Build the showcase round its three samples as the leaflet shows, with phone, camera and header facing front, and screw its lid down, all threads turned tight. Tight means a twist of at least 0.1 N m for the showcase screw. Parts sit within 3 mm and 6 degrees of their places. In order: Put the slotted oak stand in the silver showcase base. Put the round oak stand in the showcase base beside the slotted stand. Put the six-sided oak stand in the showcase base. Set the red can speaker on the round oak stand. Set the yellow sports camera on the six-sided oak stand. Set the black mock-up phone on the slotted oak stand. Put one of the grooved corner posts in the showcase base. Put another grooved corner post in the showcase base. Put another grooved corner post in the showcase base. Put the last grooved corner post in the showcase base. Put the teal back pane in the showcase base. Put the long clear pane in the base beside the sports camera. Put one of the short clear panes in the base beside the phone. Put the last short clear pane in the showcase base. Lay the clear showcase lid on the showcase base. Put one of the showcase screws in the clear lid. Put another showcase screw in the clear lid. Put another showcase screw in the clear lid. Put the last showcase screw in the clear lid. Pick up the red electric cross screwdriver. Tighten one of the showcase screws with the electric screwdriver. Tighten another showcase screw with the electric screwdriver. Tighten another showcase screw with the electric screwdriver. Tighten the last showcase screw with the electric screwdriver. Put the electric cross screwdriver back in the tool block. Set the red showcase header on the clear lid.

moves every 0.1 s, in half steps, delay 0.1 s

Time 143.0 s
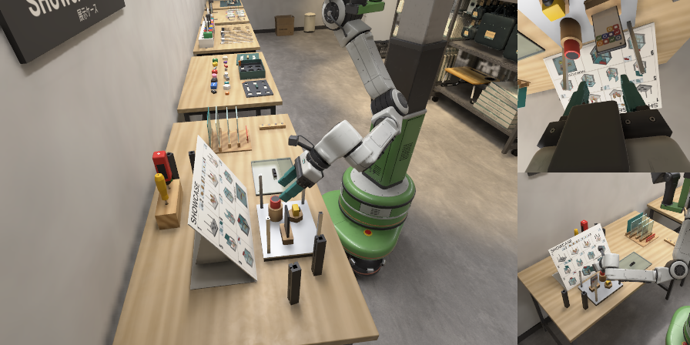C538 R507645417435576501496498400055e601610477

R421468572492526486500
R421468575495528486500
R420468573495528486500
R421468572492526486500e439462450
R421468572492526486500e433458452
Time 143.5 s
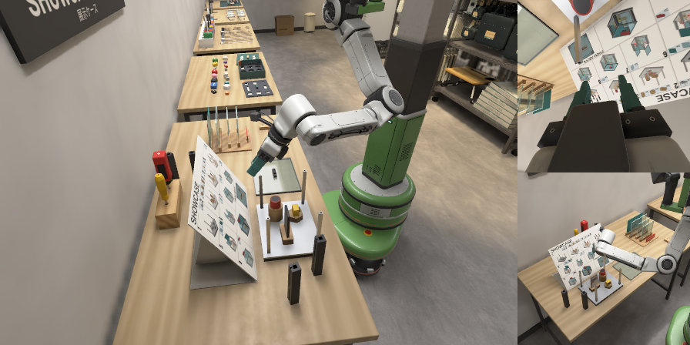C538 R486636436447584511471494404052e591603465

R421468572493526487500e422458458
R420470570493526487500e411458463
R423470571493526487500e403456469
R423468571492528486500e398452475
R422466569492528486500e392450484
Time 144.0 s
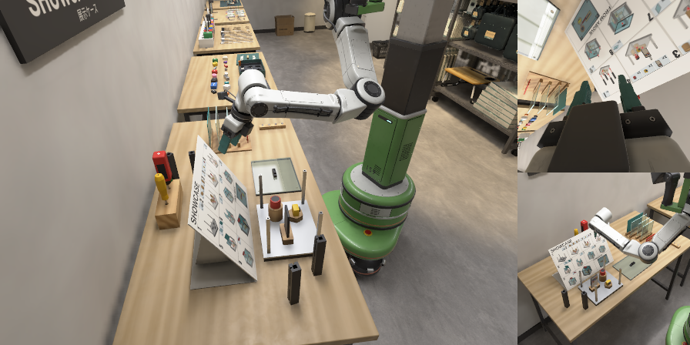C538 R465628455461591516448493415052e569591454

R422468569493526487500e388450492
R423468571493526487500
R423470571492526486500
R422476569491528487500
R425488567491530487500
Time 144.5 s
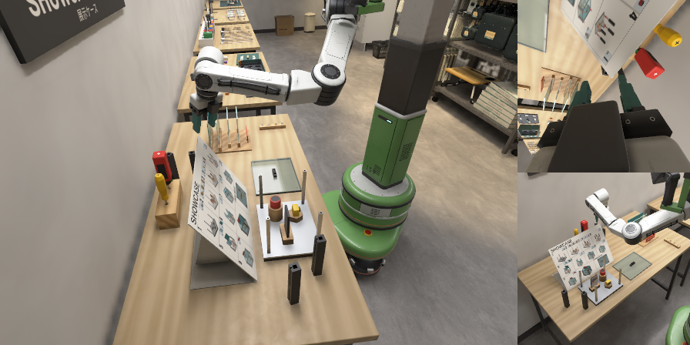C538 R444620474478596517428496431052e538578454

R433510558488532487500e398464544
R445534550486534488500e411474547
R460562534486534491500e432496547
R474584522486532491500e450512544
R489598508485528493500
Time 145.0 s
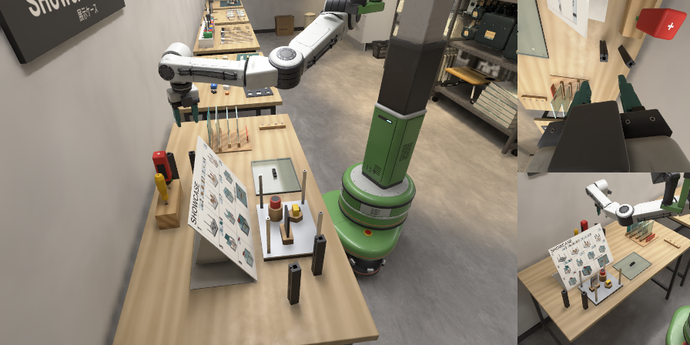C538 R428626488494599511410499455052e513571466

R497596502486526495500
R500576497489520495500
R500552500493512497500
R502526499497506500500
R502510499
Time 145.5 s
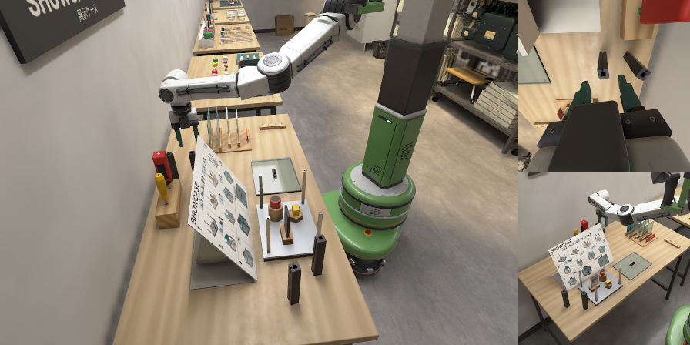C538 R427647489500600501403501475052e507577473

hold
R500500500
hold
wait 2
R501514502498500501500
R501532502
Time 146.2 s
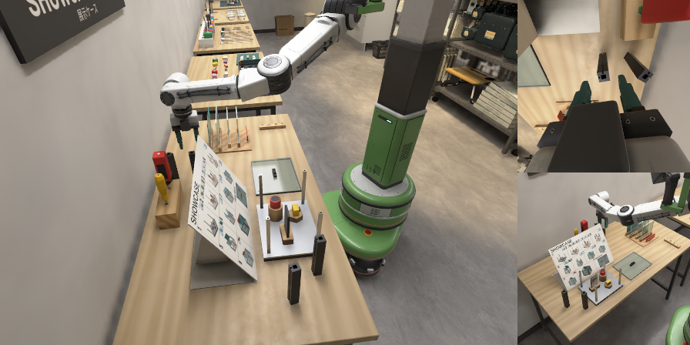C538 R427649489500600501403500476052e507578474

R501542502
R500542500
R500536500e495510511
R500530500
R500516500
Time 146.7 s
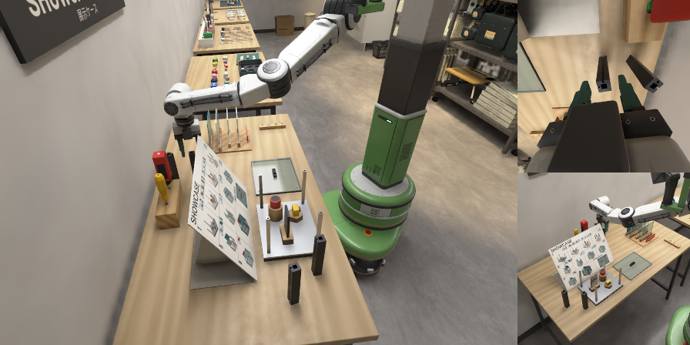C538 R427659489500600500403500476052e507582476

R501506502
hold
R500498500500500500460
R500498500500500500460
R500498500500500500460
hold
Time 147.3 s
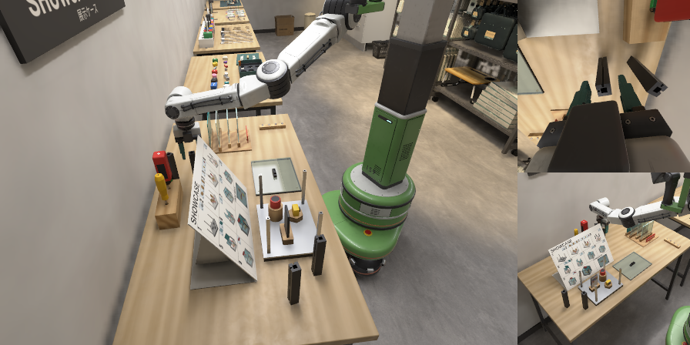C538 R427661490500600500403500476052e507583477

hold
R501500502500500500460
R501500502500500500466
hold
hold
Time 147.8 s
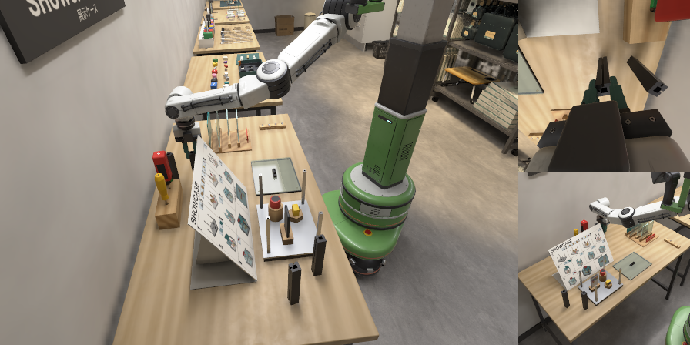C538 R427661490500600500403500476023e507583477

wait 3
R500476500
R500450500
R500422500500502500500
R500406500e501454474
R500394500500502500500e501448474
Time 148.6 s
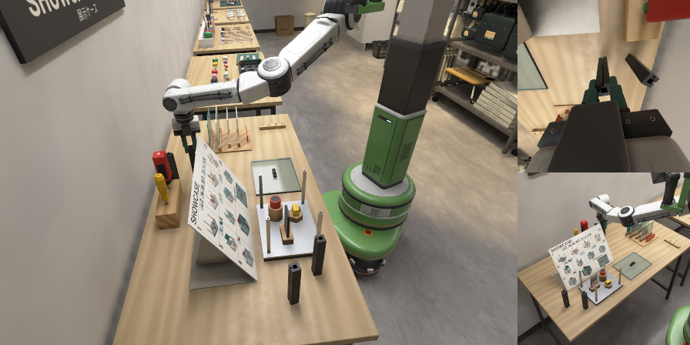C538 R427652490500600500403500476023e507579474

R500390500500504500500e498446480
R500390500e497446482
R500392500500502500500e495446486
R501392502500502500500e495446489
R501392502500504500500e493444493
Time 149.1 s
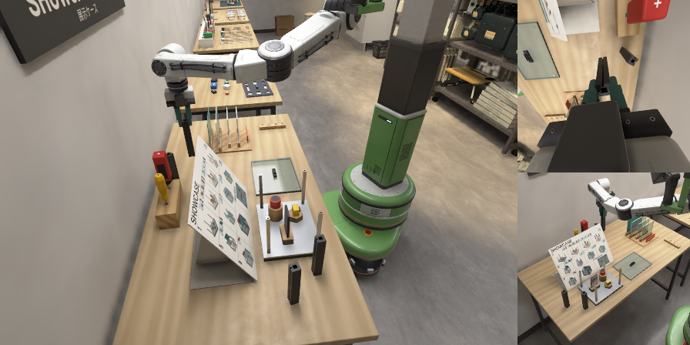C538 R427623490499600500402499479023e507565469

R504392499e497444492
R508394494502502499500e501444492
R524404482499504498500e511450485
R542418472e533462471
R561448458500504500500e554466456
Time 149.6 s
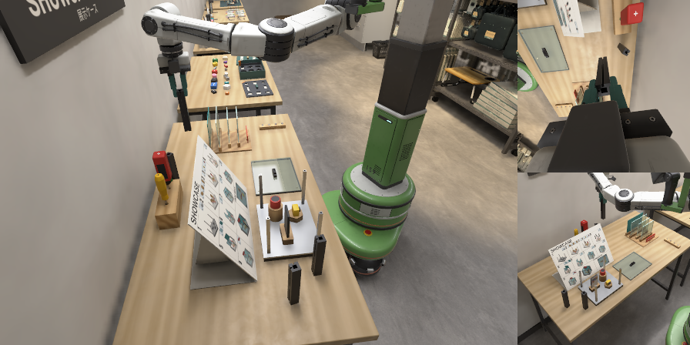C538 R429595488500600500402500482023e508551466

R576478448e574476446
R585506441502504499500e588496444
R587520442
R587532442e587542459
R584534442500502500500e587552467
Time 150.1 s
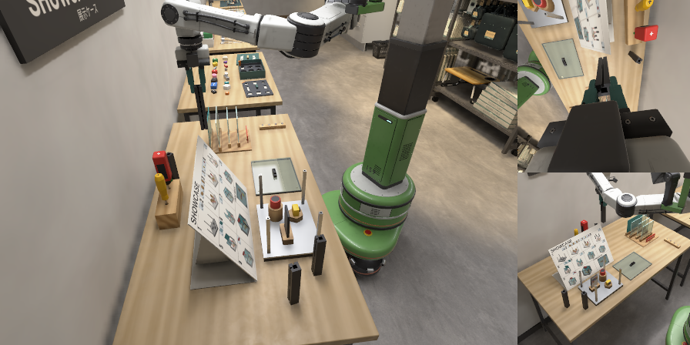C538 R449591474500600500401500485023e527547453

R584532442500504500500e584546473
R584532442e591526476
R584532442500502497500e594510479
R584532442500502497500e593510485
R584532442500502500500e593504489
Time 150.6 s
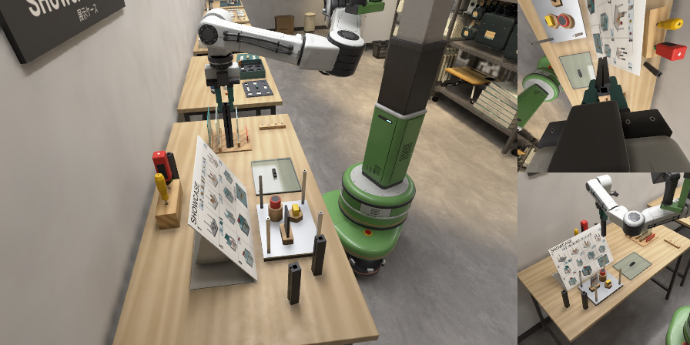C538 R471600459500600500401500487023e551557445

R582534443500502500500e590506494
R574536449500504500500e582514500
R559540459
R537538476
R516532491
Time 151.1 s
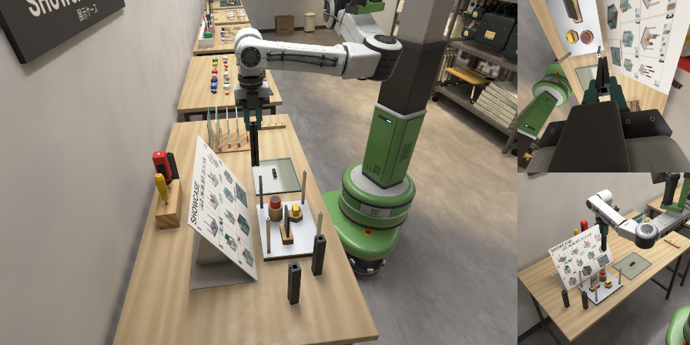C538 R491610445499600500401499490023e573560444

R503522498
R502510499
hold
hold
hold
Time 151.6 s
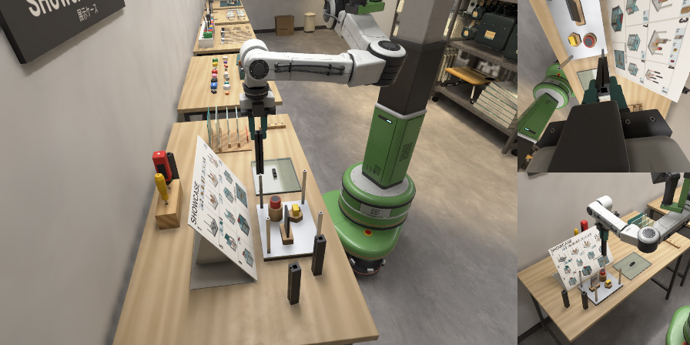C538 R493615443500600500401500490023e576563445

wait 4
R501502502
R501506502
R500510503499502498500
R500510503
R501510502
R503510500
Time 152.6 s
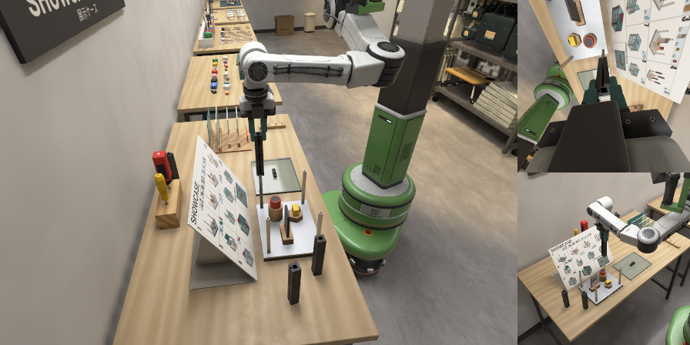C538 R493617444500600499400500491023e575564445

R500510500
R498512501
R500510500
R500504500
hold
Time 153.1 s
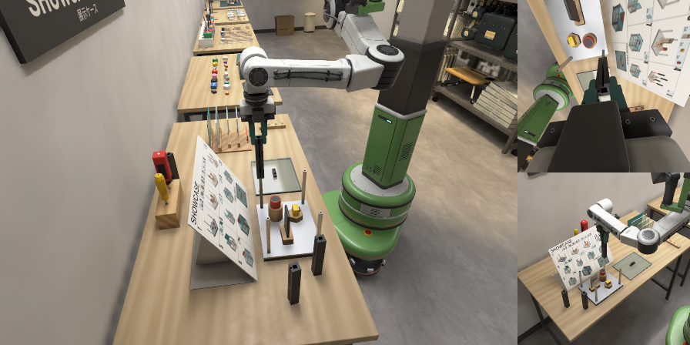C538 R493620444500600500400500491023e575566445

hold
R500518500
R500540500e502514503
R500554500
R500554500
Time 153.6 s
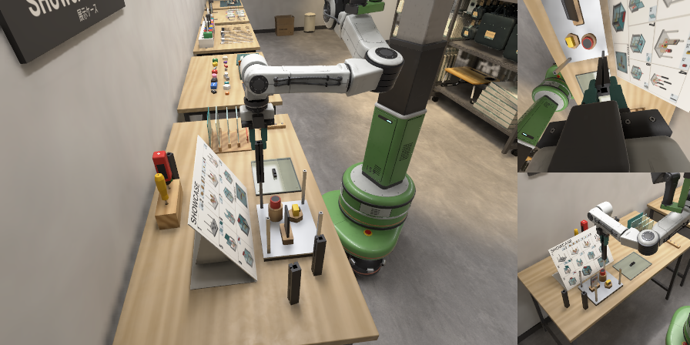C538 R493625444500600500400500491023e575568446

R500556500
R500558500
R500558500
R500558500e499526508
R500556500e499524508
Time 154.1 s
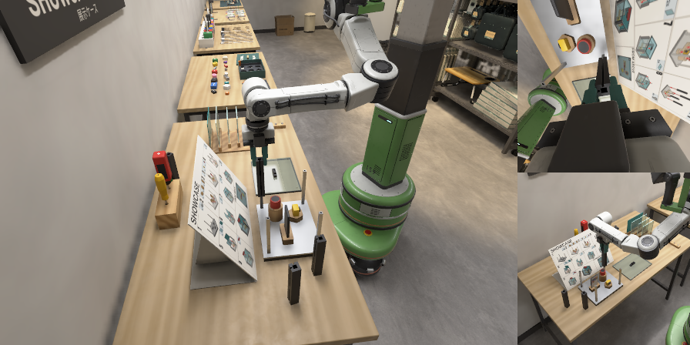C538 R493641444500600500400500490023e575576448

R500556500500500500500e497526510
R500548500e497522510
R500536500e497516507
R500526500
R498518501
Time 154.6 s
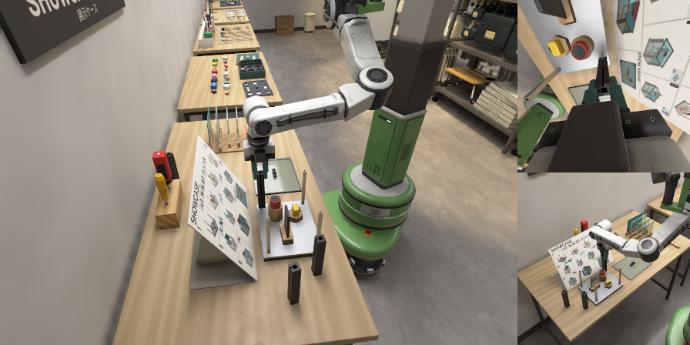C538 R493654444500600500400500490023e575582450

hold
hold
hold
R500500500
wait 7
R500500500500500500512
hold
hold
hold
hold
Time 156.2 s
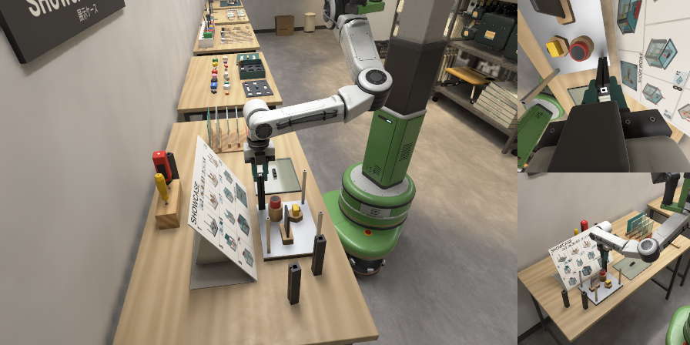C538 R493655444500600500400500490027e575584451

hold
hold
hold
R500474500
R498450501500500500516
R498438504500504500500
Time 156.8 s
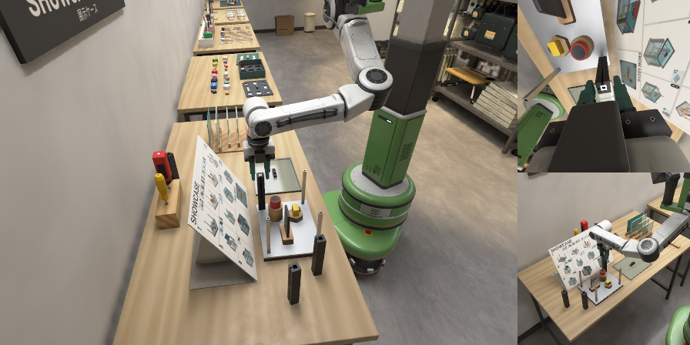C538 R493652443500600500400500490035e575583451

R493442510500508500500
R476460528500510500500e479478491
R455482547500512500500e456490495
R438498567500514500500e437500499
R429502579500514500500e424506504
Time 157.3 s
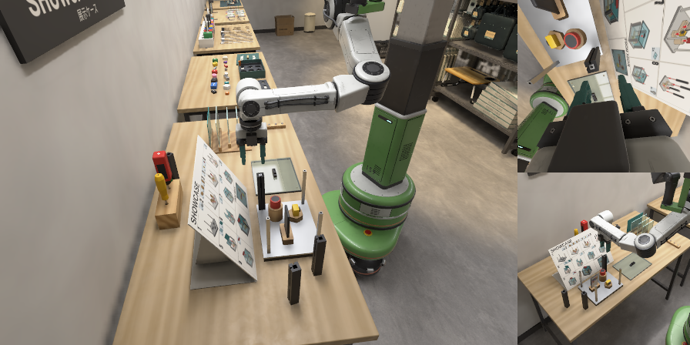C538 R486642451500600500400500499051e570577448

R424502582500516500500e415506509
R422500584501516502500e413504513
R422500584501516502500e410504519
R423502585500518500500e409504524
R422502584500518500500e405500529
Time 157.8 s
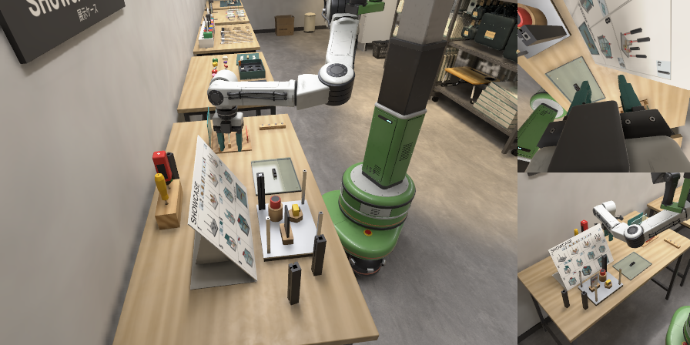C538 R466642473500600500401500513051e548578451

R422500584500516500500e407500535
R422500584501516502500e409500541
R423500585501516502500e410496546
R423500585501516502500e412496552
R422500584500518500500e413494558
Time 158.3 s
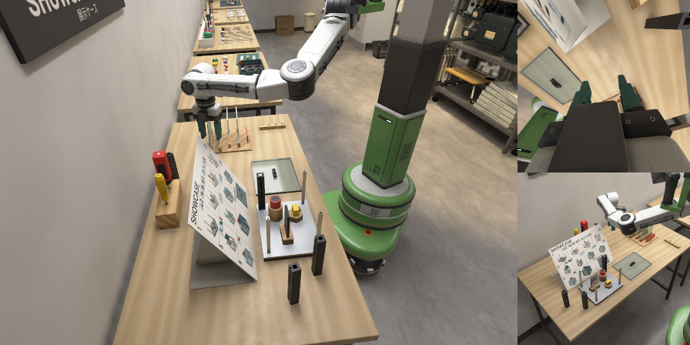C538 R445643496500600500404500529051e523578461

R426502581498516501500e417492563
R431502575500514503500e427492563
R446500559501512502500
R462500540501508502500
R481500521
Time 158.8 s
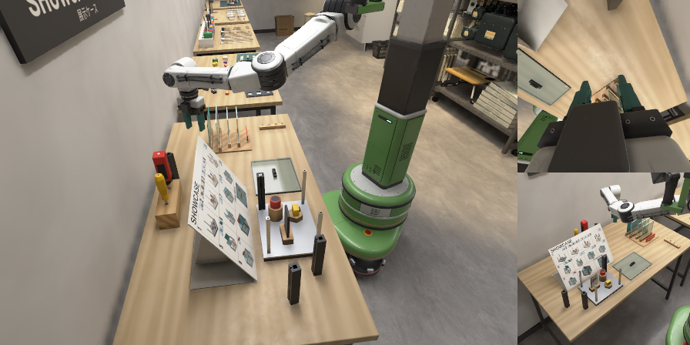C538 R428643514500600500409500541051e503576477

R495500506500502500500
R500498500
hold
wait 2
B502501500
B506503500
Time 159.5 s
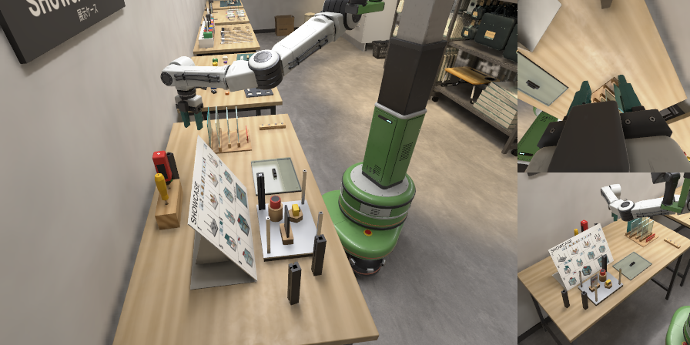C538 R427643516500600501409500542051e501576480

B513506500
B519509500
B524512500
B528514500
B531515500
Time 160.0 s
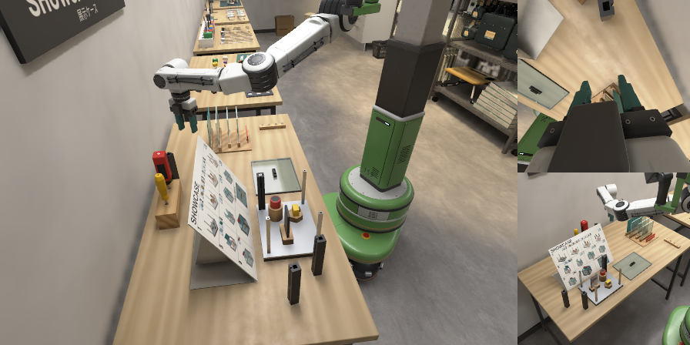C538 R421643509500600500409500542051e495576473

B532516500
B531515500
B529514500
B526512500
B521510500
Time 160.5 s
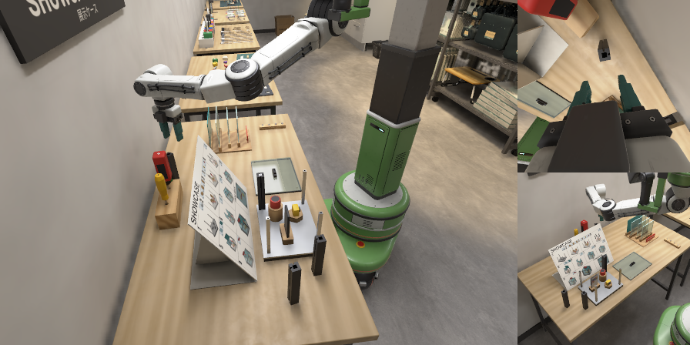C538 R410643494500600501409500542051e484576458

B515507500
B508504500
hold
hold
hold
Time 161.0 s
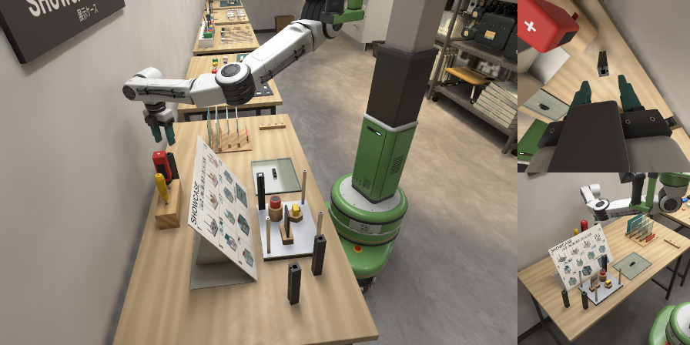C538 R405643488500600501409500542051e479576452

hold
hold
R500510500
R502522499
R502524499
R500520497498500501500
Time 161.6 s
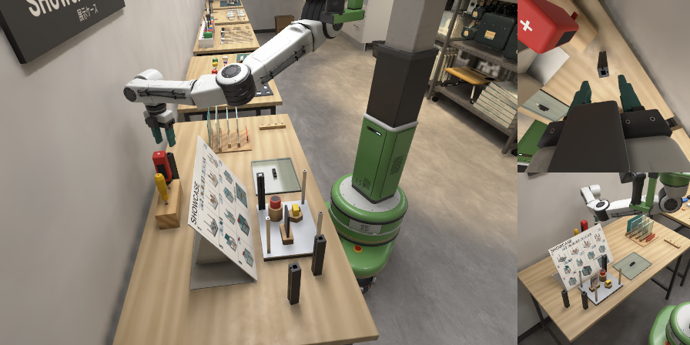C538 R405645488500600501409500542051e479577453

hold
R500504500
hold
hold
hold
R500516500
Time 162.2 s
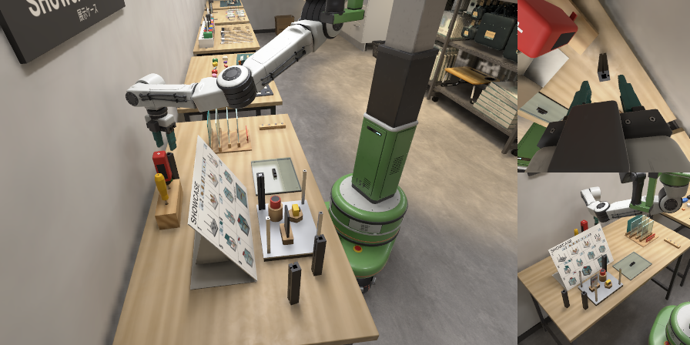C538 R405648488500600500409500542051e479579453

R498534501
R500544503
R501544502
R500538500
R500530500
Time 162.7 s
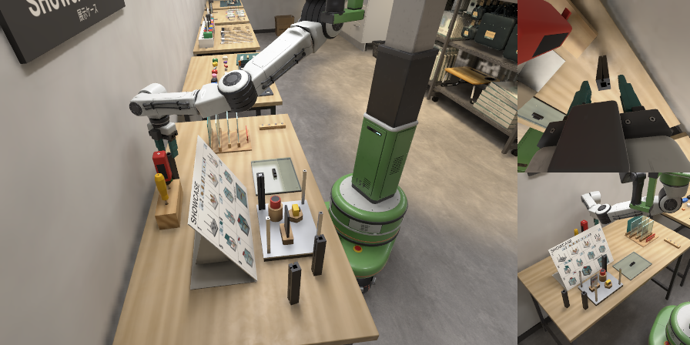C538 R405658488500600500409500542051e480583456

R500516500
hold
hold
R500498500500500500460
R500500500500500500460
R500500500500500500460
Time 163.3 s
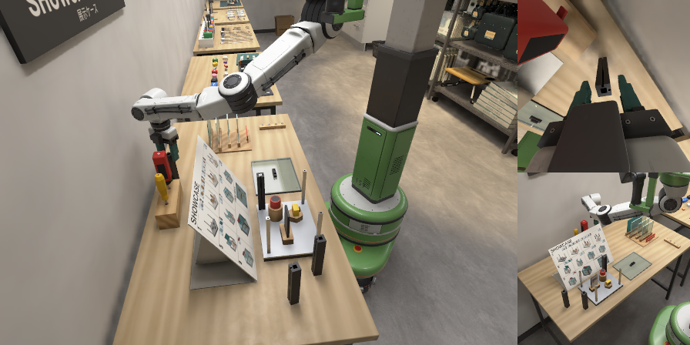C538 R405661488500600500409500542051e480585457

R501500502500500500460
R501498502500500500462
hold
hold
hold
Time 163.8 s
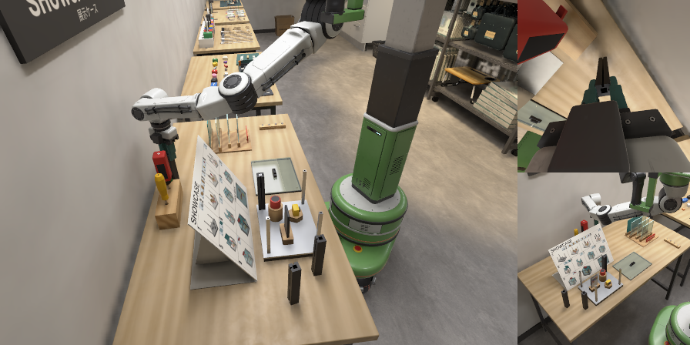C538 R405661488500600500409500542023e480585457

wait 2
R500474500500502500500e497482490
R500446500500504500500e497470482
R500416497500508500500e498458477
R500400500502512499500e498452477
R500388500500512500500e494446477
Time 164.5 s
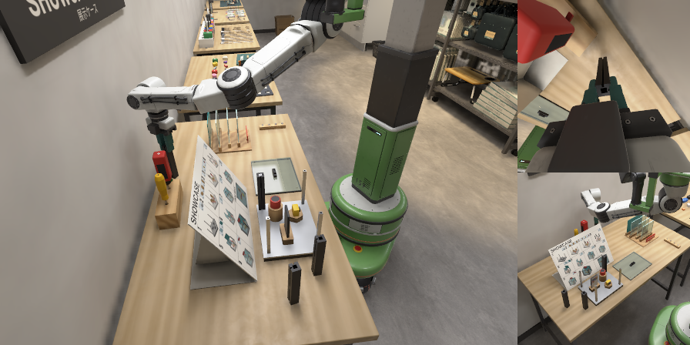C538 R405648488500600500411500546023e479580454

R500388500500512500500e493446480
R500386500500514500500e494446485
R500386500500514500500e492442489
R500386500500514500500e491440491
R502388499499514498500e493436493
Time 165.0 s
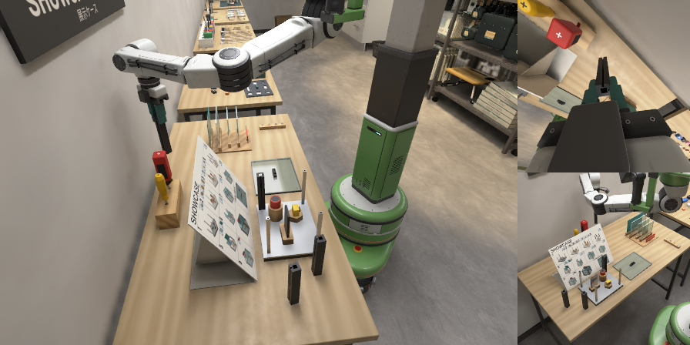C538 R405618488499600500418499557023e478565449

R508388497500514500500e496436491
R517390490500516500500
R536402474502518499500
R555418460502518499500
R574448449500518500500
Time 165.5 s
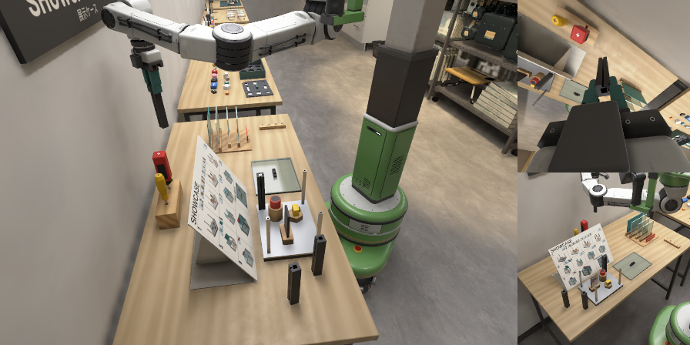C538 R410590484500600501427499568023e479550445

R585474441499516498500
R592498436499516498500
R595510436500514500500
R595514436502514499500e604478439
R500498500500500500500
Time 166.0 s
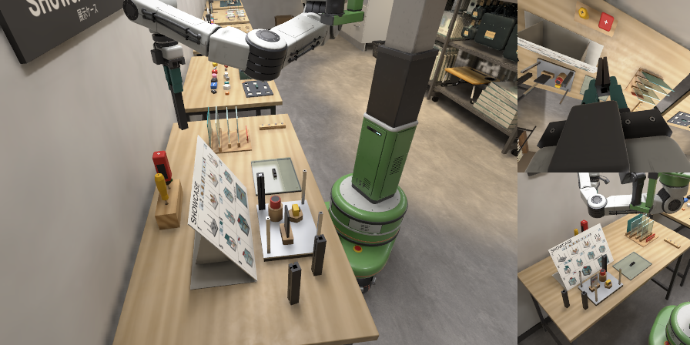C538 R433587468499600500438499578023e499551429

hold
hold
hold
hold
hold
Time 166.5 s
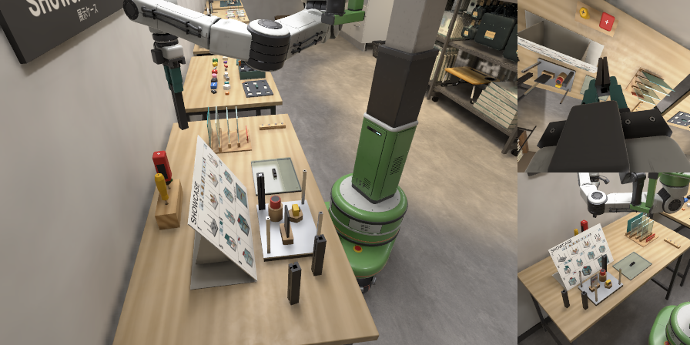C538 R431586469499600500437499577023e500545428

hold
hold
hold
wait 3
R515502484500512500500e523488488
R533504467500524500500e542496477
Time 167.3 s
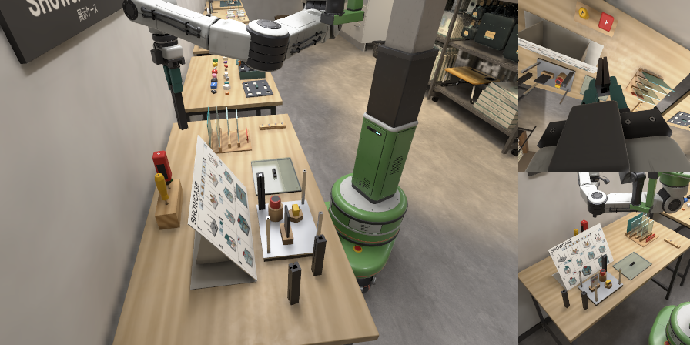C538 R431586470499600500438499578023e500546428

R546504452500532500500
R547504449500536500500
R550510444499538498500e549568482
R500498500500500500500
hold
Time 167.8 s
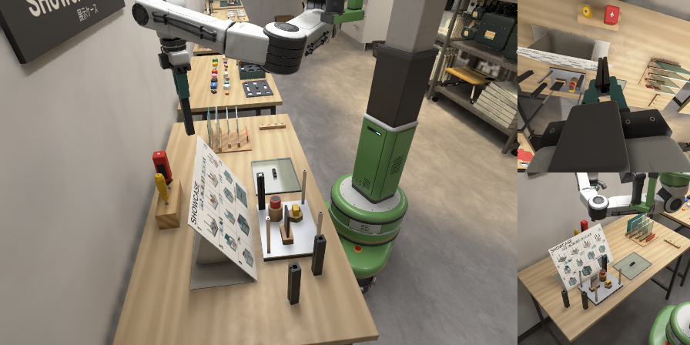C538 R438587462499600501453499588023e509546423

hold
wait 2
R489502515
R475508533
R465514547
R463514551
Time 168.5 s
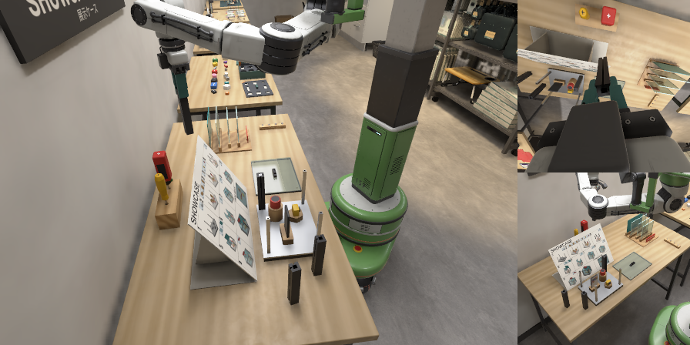C538 R435588465499600501453499588023e506547425

R462514553
R462516553
R463516551
R463514551
R468512545
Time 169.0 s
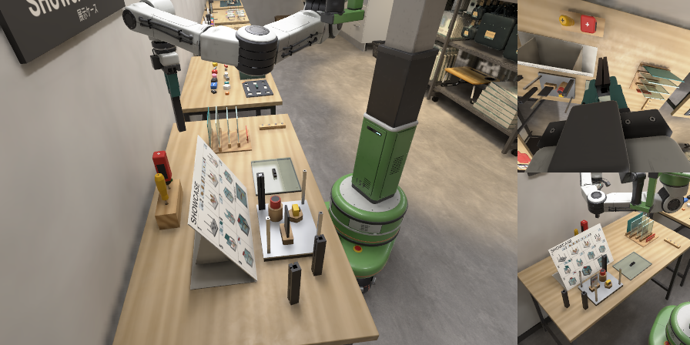C538 R425593479499600500453499588023e493549433

R476508535
R487504519
R496500508
hold
hold
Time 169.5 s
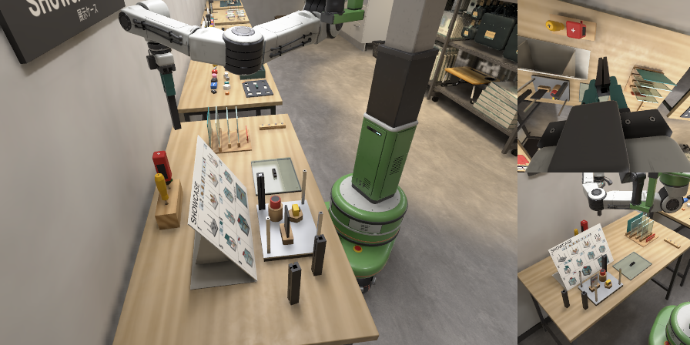C538 R420595487499600500453499588023e486550438

hold
hold
R502498499
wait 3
Re502466496
hold
hold
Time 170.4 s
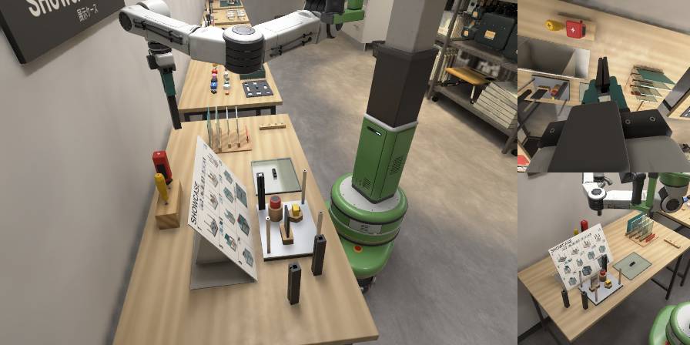C538 R420595487499600501453499588023e487548437

hold
hold
hold
hold
B499501500
B496503500
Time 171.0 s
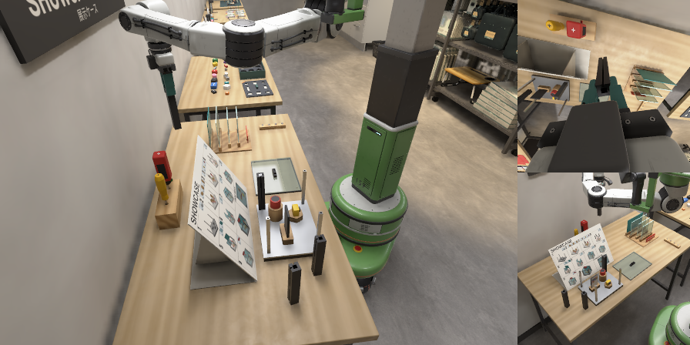C538 R420595486499600501453499588023e487546437

B492507500
B487511500
B482515500
B478519500
B475523500
